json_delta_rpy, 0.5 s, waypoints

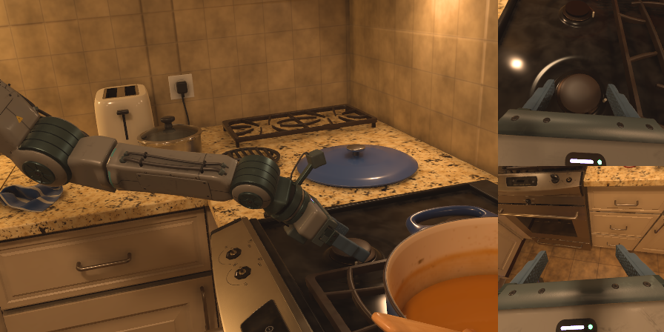R 714 -261 175, 35 69 -63, 86 -51 -8, 110. L 694 676 31, 56 51 -65, 67 -74 0, 84. Camera 982 -64 459, -52 79 -33, 85 52 -8

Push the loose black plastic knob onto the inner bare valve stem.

{"right": {"position": {"x": 0.0, "y": 0.3, "z": 0.0}, "rotation": {"roll": 0.0, "pitch": -0.1, "yaw": 0.0}}, "left": {"position": {"x": -66.0, "y": 25.4, "z": 41.1}, "rotation": {"roll": -1.1, "pitch": 0.8, "yaw": 21.5}, "grip": 0.58}}
